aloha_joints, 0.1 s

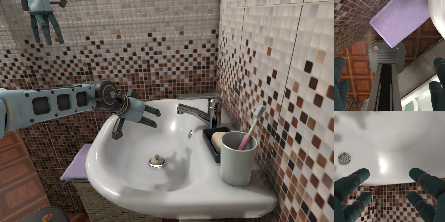R joints -58 71 37 121 62 -26 -80, 472 -389 880, 74 20 -64, -25 97 0, 52, tips 19 -34 131, 19 34 131, -19 34 131, -19 -34 131. L joints 151 7 -117 98 150 -75 157, 347 -28 1120, 0 0 -100, 0 -100 0, 112, tips 19 66 131, 19 -66 131, -19 -66 131, -19 66 131. Torso joints 672. Camera 116 -866 1186, 61 66 -44, 71 -70 -5
[2.635, 0.121, -2.050, 1.717, 2.624, -1.313, 2.738, 1.00, 0.019, 0.066, 0.131, 0.019, -0.066, 0.131, -0.019, -0.066, 0.131, -0.019, 0.066, 0.131, -1.015, 1.240, 0.646, 2.110, 1.078, -0.457, -1.399, 0.46, 0.019, -0.034, 0.131, 0.019, 0.034, 0.131, -0.019, 0.034, 0.131, -0.019, -0.034, 0.131, 0.672]

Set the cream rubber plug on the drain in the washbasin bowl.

done
